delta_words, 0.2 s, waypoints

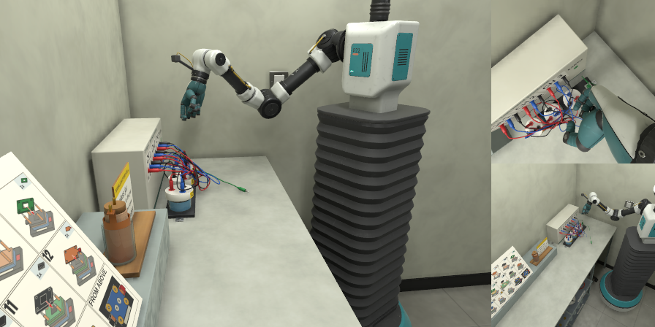R -206 254 1247, 5 64 -77, -49 68 54, 13, tips 17 27 106, 17 67 108, 6 43 74, -10 41 66, -21 39 59. Base. Camera 512, 0 33 95, 100 0 0

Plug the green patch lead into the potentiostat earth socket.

R right 21 up 24 near 1 tipaway 2 ccw 10 tipleft 7 open 1t500500500i500500500m500500500r500500500l499501500 B500500500
